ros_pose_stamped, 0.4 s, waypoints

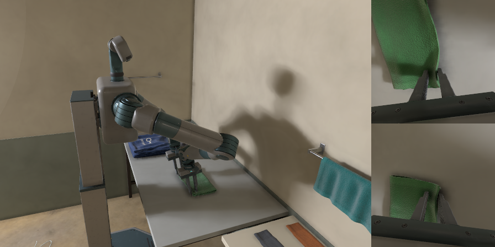R 425 -131 19, 18 0 -98, -98 -1 -18, 27. L 416 86 21, 17 1 -98, -98 0 -17, 27. Base. Camera -50 -1231 900, 33 87 -36, 94 -35 2
right_pose: {position: {x: 0.4251, y: -0.1306, z: 0.0190}, orientation: {x: -0.707, y: 0.702, z: -0.063, w: 0.063}}
right_gripper: {position: 0.0274}
left_pose: {position: {x: 0.4158, y: 0.0864, z: 0.0206}, orientation: {x: -0.706, y: 0.703, z: -0.059, w: 0.064}}
left_gripper: {position: 0.0265}
base: {forward: 0.0000, left: 0.0000, turn_left: 0.000}

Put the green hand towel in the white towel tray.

right_pose: {position: {x: 0.4338, y: -0.1307, z: 0.0183}, orientation: {x: -0.707, y: 0.702, z: -0.062, w: 0.063}}
right_gripper: {position: 0.0157}
left_pose: {position: {x: 0.4250, y: 0.0867, z: 0.0202}, orientation: {x: -0.706, y: 0.703, z: -0.059, w: 0.064}}
left_gripper: {position: 0.0174}
base: {forward: -0.0001, left: 0.0000, turn_left: 0.000}
